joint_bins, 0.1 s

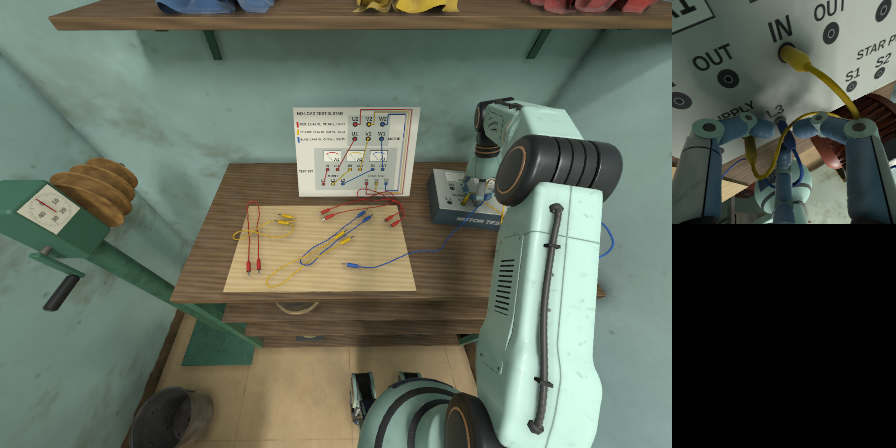R joints 18 47 55 -14 86 133, 529 -247 1000, -33 -20 -92, -79 -48 38, 22, tips 0 -19 132, 17 9 132, -16 9 132. Torso joints 279. Base. Camera 47 210 1521, 60 -1 -80, -1 -100 0

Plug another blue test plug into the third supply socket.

131 121 139 134 116 125 39 128 128 128 128 128 128 128 128 128 128 128 128 128
